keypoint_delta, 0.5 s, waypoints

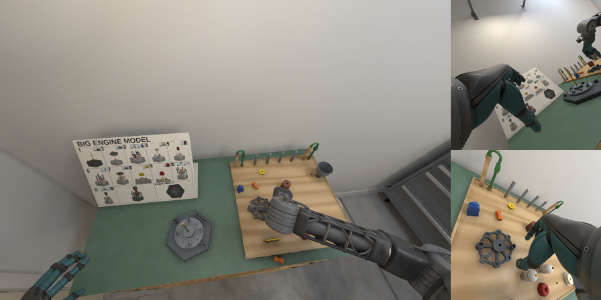R 193 640 236, 10 99 -4, 39 0 92, 34, tips 15 13 124, 15 80 125, 7 44 74, -10 40 66. L -390 571 16, 34 64 68, -27 76 -58, 96, tips 15 12 123, 21 -106 124, 4 -106 125, -13 -107 122. Base. Camera 721, 0 78 62, 100 0 0

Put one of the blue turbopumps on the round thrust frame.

R582511535515494477538494475t500500500m500500500r500500500 L500500500 B500500500
